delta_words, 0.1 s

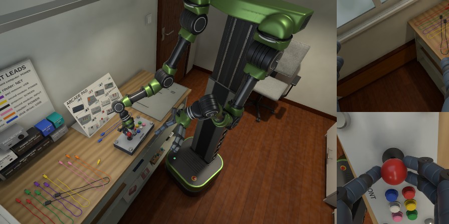R -192 1091 830, 0 100 1, -84 0 55, 26, tips 0 -22 145, 12 21 146, -12 21 146. L 35 692 506, -61 53 -59, -49 34 80, 126, tips 0 75 145, 12 -75 147, -12 -74 146. Base. Camera 1184, 5 72 70, 100 -7 0

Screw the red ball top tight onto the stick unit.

R right 0 cw 12 close 15t500514495i500488496m500490497 L right 0 tipaway 0t500499500i500500500m500500500 B500500500
